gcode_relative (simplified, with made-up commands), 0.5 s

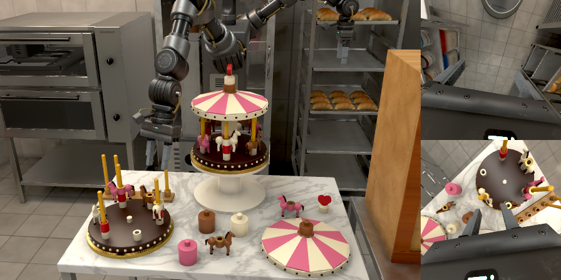R -91 -765 214, -12 -26 -96, -92 40 0, 44. L 526 -25 363, 0 0 -100, 0 100 0, 110. Base. Camera 213 -1803 755, -13 91 -40, 99 13 -2

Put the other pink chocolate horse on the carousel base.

T1 G91 G1 X78.8 Y-18.7 Z-17.5 A4.9 B-2.2 C20.3 S43.7
